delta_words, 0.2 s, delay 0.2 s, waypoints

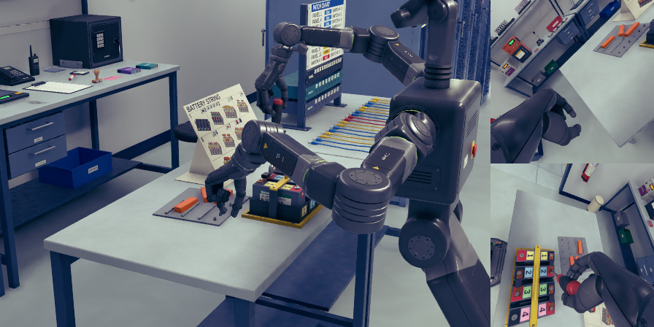R 97 487 2013, 27 95 14, -84 31 -46, 31, tips 15 22 124, 24 68 126, 6 69 126, -10 40 61, -21 39 55. L -37 592 1451, 0 100 0, 81 0 -58, 6, tips 16 -32 124, 16 -62 126, 6 -43 74, -10 -40 66, -22 -39 59. Base. Camera 792, 0 31 95, 100 0 0

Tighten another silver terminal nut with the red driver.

R left 6 up 1 near 13 tipaway 0 close 15t500506499i500498500m500496499r500501498l500501499 L right 0 close 1t500500500i500500500m500500500l500500499 B500500500
